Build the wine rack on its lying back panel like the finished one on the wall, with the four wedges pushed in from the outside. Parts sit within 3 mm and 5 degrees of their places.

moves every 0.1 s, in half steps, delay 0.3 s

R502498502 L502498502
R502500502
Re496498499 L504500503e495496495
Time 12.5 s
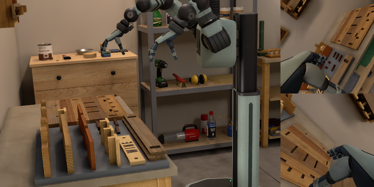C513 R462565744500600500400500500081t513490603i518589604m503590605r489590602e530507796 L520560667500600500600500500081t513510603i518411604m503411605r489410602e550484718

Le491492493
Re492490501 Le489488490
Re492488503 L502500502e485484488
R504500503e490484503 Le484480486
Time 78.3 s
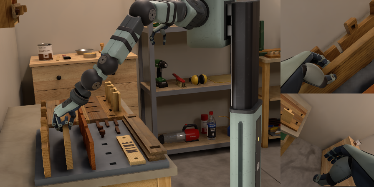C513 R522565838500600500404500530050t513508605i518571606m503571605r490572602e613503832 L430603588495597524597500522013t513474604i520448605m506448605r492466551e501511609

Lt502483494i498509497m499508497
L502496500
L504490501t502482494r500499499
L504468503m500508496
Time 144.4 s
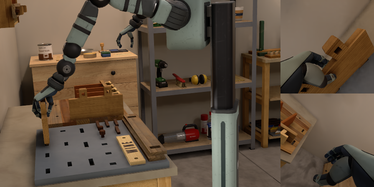C513 R476566825500600500401500512050t513508605i518571606m503571605r490572602e567504835 L401602631500600500597500523013t513473604i520447605m504448605r492466551e463494641

Lt502483494r500499498
Li499508497m500509496
Lt501484494
Lr499499499
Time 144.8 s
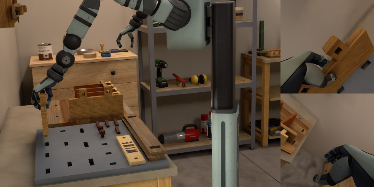C513 R476566825500600500401500512050t513508605i518571606m503571605r490572602e567504835 L401596631500600500597500523014t513474604i519447605m505447605r492466549e465489641

Lt501482493
Lt501480492i499509497m499510495
L504496503t502479492i499510497m499511495
hold
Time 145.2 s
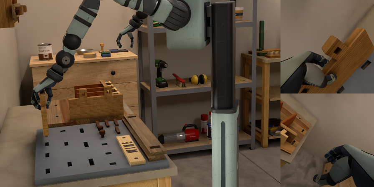C513 R475566825500600500401500512050t513508605i518571606m503571605r490572602e567504835 L401596631500600500597500523014t513474604i520447605m506448605r491464547e465489641

hold
hold
Li498509497 B500497498
L502498498t502480493m499510496 B501488491
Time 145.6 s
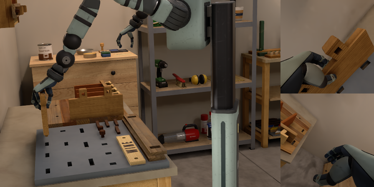C513 R476566825500600500401500512050t513508605i518571606m503571605r490572602e567504835 L402596631500600500597500523014t513474604i520447605m505448605r491464547e465489641

B502475481
B502462471
B503453464
Lt501482493 B503447459
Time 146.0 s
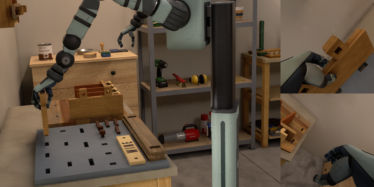C513 R478565828500600501401500514050t513508605i518571606m503571605r490572602e568504837 L401597636500600501598500521014t513474604i519447605m505448605r491464547e464489644

Li500509497m500509496 B503444457
Lt501483494 B502445458
L501498492500500500500i499508497 B502451462
B502459468
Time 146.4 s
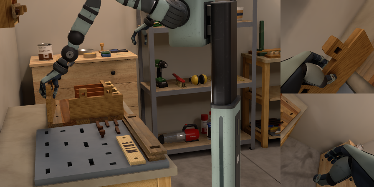C513 R499566860500600499403500525050t513508605i518571606m503571605r490572602e587504854 L399596677500600500600500510014t513474604i519447605m504448605r491464547e463488673

B502469476
L499502492 B501482485
Lt501482493
hold
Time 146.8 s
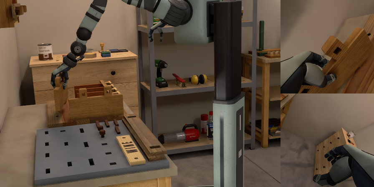C513 R523566887500600499407500536050t513508605i518571606m503571605r490572602e613504874 L403595718500600499600500498014t513474604i519447605m504448605r491464547e467489711

Lt501481493i499509497m500510495
hold
hold
hold
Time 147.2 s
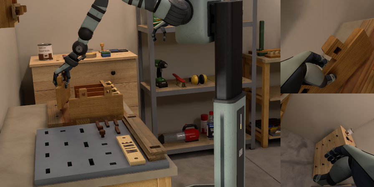C513 R524565888500600500407500537050t513508605i518571606m503571605r490572602e615503875 L403596719500600500600500497014t513474604i519447605m504448605r491464547e467489713

hold
hold
hold
hold
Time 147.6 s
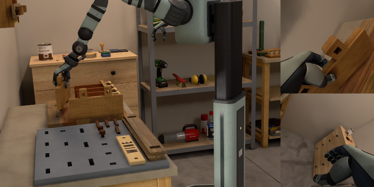C513 R525566889500600500407500537050t513508605i518571606m503571605r490572602e615504874 L404596720500600499600500497014t513474604i520447605m505448605r491464547e467489713

L502470498
L504442503
L505418509500504500500
L508410517500510500500t501480492m500511495
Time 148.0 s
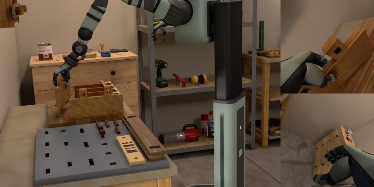C513 R525565888500600500407500537050t513508605i518571606m503571605r490572602e615504875 L403595720500600500600500497014t513474604i520447605m505448605r491464547e467489713

L513436536500520500500
L517470557500532500500
L517492567500536500500
L519498569500536500500
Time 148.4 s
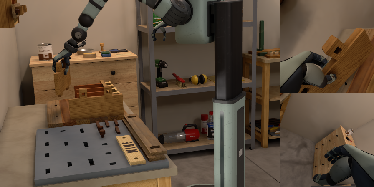C513 R525565888500600500407500537050t513508605i518571606m503571605r490572602e615504874 L405578724500600500599500489014t513474604i520447605m505448605r491464547e474476713

L521498567500536500500
L521496565500538500500
L521496565500538500500
L519498565500536500500
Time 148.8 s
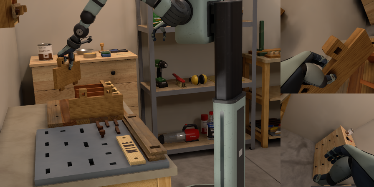C513 R525566888500600500407500537050t513508605i518571606m503571605r490572602e615504875 L408577740500600499593500462014t513474604i520447605m505448605r491464547e475475717

L519498569502536500500
L519496567502536498500
L519496565500536498500
L519496565500536500500
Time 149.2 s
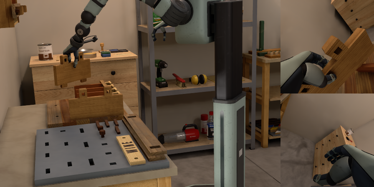C513 R525566888500600500407500537050t513508605i518571606m503571605r490572602e615504874 L412577755500600499578500437014t513474604i520447605m505448605r491464547e474476721

L521498567502536500500
L519496567502536500500
L519496565500536500500t500481493
L519498565500536500500
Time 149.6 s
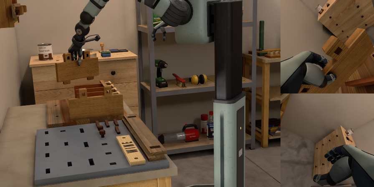C513 R525566888500600500407500537050t513508605i518571606m503571605r490572602e615504875 L416577768500600499560499420014t513474604i520447605m505448605r491464547e473478726

L519502565502536500500
L518512559502534500500
L513536540500524500500
L507560521500512500500
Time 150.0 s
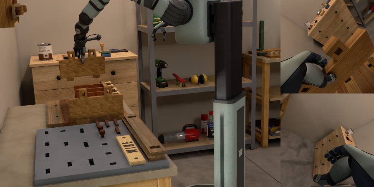C513 R525566888500600500407500537050t513508605i518571606m503571605r490572602e615504874 L420577785500600499533499405014t512474604i520447605m505448605r491464547e472484734

L503572506t501482493i499508497m499510495
L500574498
L501568496
L503556496t502481493i499508498
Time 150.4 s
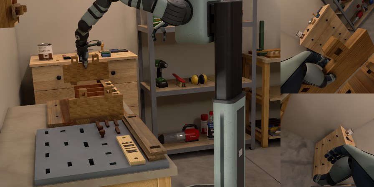C513 R525566888500600500407500537050t513508605i518571606m503571605r490572602e615504874 L422589792500600499521499402014t512474604i520447605m505447605r491464547e468495739

L503530496t502479492m500511495
Li499509497
hold
Lt502480492
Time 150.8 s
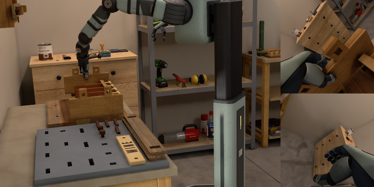C513 R525566888500600500407500537050t513508605i518571606m503571605r490572602e615504874 L422602792500600499521499402014t512474604i520447605m505448605r491464547e466505740

hold
L500498498t502481493i499508498
L501500492
L504506482498496502500
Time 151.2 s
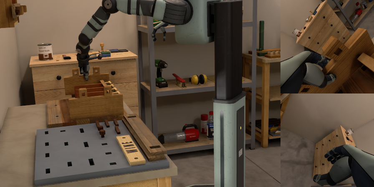C513 R525566888500600500407500537050t513508605i518571606m503571605r490572602e615504874 L422602792500600499521499402014t512474604i520448605m505448605r491464547e466505740

L505510480498494502500
L506510489t501482493i499507497m499510496
L503514494t501483494
L502516498i499507498m499509496
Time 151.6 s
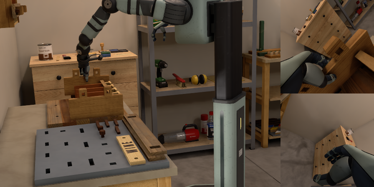C513 R525566888500600500407500537050t513508605i518571606m503571605r490572602e615504874 L422603790500600498523498403014t513474604i520447605m505448605r491464547e466505740

L501514496m500510496
L501514494t501480492i499509497m500511495
hold
Li498509497
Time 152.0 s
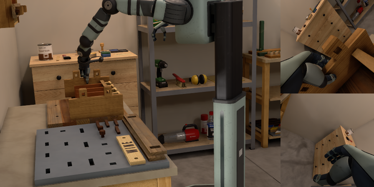C513 R525565888500600500407500537050t513508605i518571606m503571605r490572602e615504874 L422605790499600499523499403014t513473604i520447605m505447605r491464547e466507740

hold
hold
hold
L504492497
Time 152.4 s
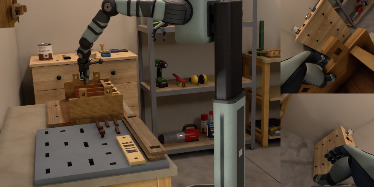C513 R524566889500600500407500537050t513508605i518571606m503571605r490572602e615504875 L422608789500600498524498403014t512474604i520447605m505447605r491464547e466508740

L504492497
Lt502481493
hold
hold
